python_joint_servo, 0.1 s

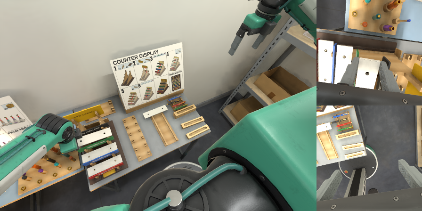R joints 74 53 -53 128 -83 115 -107, 437 -244 1255, 0 0 -100, 0 -100 0, 110. L joints 57 85 -87 117 60 -61 -47, 434 491 965, 16 10 -98, 99 3 17, 40. Torso joints 805. Base. Camera 120 272 1580, 49 -25 -83, -39 -92 5
right.servo_j([1.284, 0.920, -0.917, 2.227, -1.449, 2.009, -1.865])
right.gripper.move(0.110)
left.servo_j([0.990, 1.482, -1.524, 2.036, 1.054, -1.058, -0.813])
left.gripper.move(0.040)
torso.move(0.805)
base.move(0.000, 0.000, 0.000)

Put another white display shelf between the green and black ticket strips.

left.servo_j([0.976, 1.474, -1.530, 2.024, 1.035, -1.037, -0.803])
left.gripper.move(0.036)
